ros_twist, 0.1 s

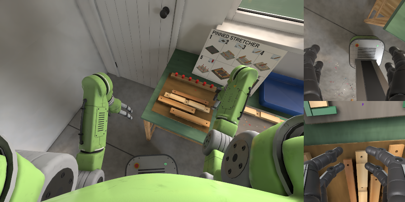R 420 -399 82, 0 -1 -100, -87 49 -1, 42, tips 18 -29 146, 18 29 146, -18 29 146, -18 -29 146. L 352 164 146, 0 0 -100, 0 -100 0, 126, tips 18 74 147, 18 -74 147, -18 -74 147, -18 74 147. Base. Camera 97 -4 745, 48 -2 -88, -5 -100 0

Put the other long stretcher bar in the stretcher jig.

right_twist: {linear: {x: 0.059, y: 0.218, z: -0.005}, angular: {x: 0.00, y: 0.00, z: -0.03}}
right_gripper: {position: 0.042}
right_thumb: {thumb_x: 0.000, thumb_y: 0.000, thumb_z: 0.000}
right_index: {index_x: 0.000, index_y: 0.000, index_z: 0.000}
right_middle: {middle_x: 0.000, middle_y: 0.000, middle_z: 0.000}
right_ring: {ring_x: 0.000, ring_y: 0.000, ring_z: 0.000}
left_twist: {linear: {x: 0.000, y: 0.000, z: 0.000}, angular: {x: 0.00, y: 0.00, z: 0.00}}
left_gripper: {position: 0.126}
left_thumb: {thumb_x: 0.000, thumb_y: 0.000, thumb_z: 0.000}
left_index: {index_x: 0.000, index_y: 0.000, index_z: 0.000}
left_middle: {middle_x: 0.000, middle_y: 0.000, middle_z: 0.000}
left_ring: {ring_x: 0.000, ring_y: 0.000, ring_z: 0.000}
cmd_vel: {linear: {x: 0.000, y: 0.000}, angular: {z: 0.00}}
